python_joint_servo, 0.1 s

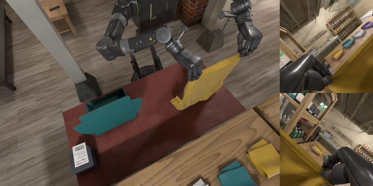R joints 87 41 -65 98 49 -61 42, 617 -134 403, 45 14 -88, 84 26 47, 0, tips 16 41 124, 23 52 126, 7 51 127, -13 47 121, -28 49 110. L joints 99 45 -83 98 54 -52 49, 617 139 403, 45 -15 -88, -84 26 -47, 0, tips 16 -40 125, 22 -54 127, 5 -50 126, -13 -47 122, -28 -49 109. Torso joints 339. Base. Camera 852 -498 932, -45 17 -88, 44 90 -5
right.servo_j([1.520, 0.718, -1.140, 1.712, 0.859, -1.061, 0.737])
right.gripper.move(0.000)
right.move_thumb(0.016, 0.041, 0.124)
right.move_index(0.023, 0.052, 0.126)
right.move_middle(0.007, 0.051, 0.127)
right.move_ring(-0.013, 0.047, 0.121)
right.move_little(-0.028, 0.049, 0.110)
left.servo_j([1.733, 0.778, -1.441, 1.714, 0.941, -0.909, 0.855])
left.gripper.move(0.000)
left.move_thumb(0.016, -0.040, 0.125)
left.move_index(0.022, -0.054, 0.127)
left.move_middle(0.005, -0.050, 0.126)
left.move_ring(-0.013, -0.047, 0.122)
left.move_little(-0.028, -0.049, 0.109)
torso.move(0.339)
base.move(0.000, 0.000, 0.000)

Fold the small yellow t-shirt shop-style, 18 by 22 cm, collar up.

right.servo_j([1.560, 0.651, -1.132, 1.571, 0.855, -1.018, 0.683])
right.move_thumb(0.020, 0.076, 0.105)
right.move_index(0.019, 0.033, 0.117)
right.move_middle(0.005, 0.037, 0.120)
right.move_ring(-0.013, 0.047, 0.122)
right.move_little(-0.027, 0.049, 0.110)
left.servo_j([1.770, 0.710, -1.446, 1.562, 0.975, -0.857, 0.784])
left.move_thumb(0.020, -0.078, 0.105)
left.move_index(0.019, -0.031, 0.116)
left.move_middle(0.005, -0.039, 0.120)
